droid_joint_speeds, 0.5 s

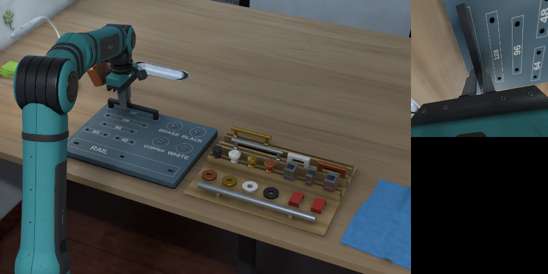R joints -7 20 92 0 68 -74, 827 92 798, 0 0 -100, -99 16 0, 13. Camera -801 -661 1935, 78 24 -58, 28 -96 -2

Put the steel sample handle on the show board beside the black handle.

[0.00, -0.01, -0.01, 0.02, 0.01, -0.01, 0.77]
